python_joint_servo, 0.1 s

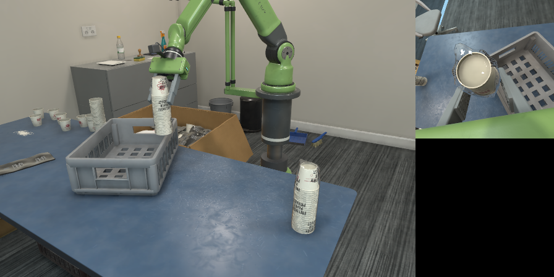R joints 31 30 109 67 34 61, 486 -163 251, 66 16 -74, 23 -97 0, 51. Camera 1134 443 491, -76 -52 -38, -55 83 -3
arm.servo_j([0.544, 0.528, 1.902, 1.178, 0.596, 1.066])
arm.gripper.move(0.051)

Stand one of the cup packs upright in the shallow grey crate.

arm.servo_j([0.567, 0.597, 1.790, 1.202, 0.486, 1.222])
arm.gripper.move(0.048)
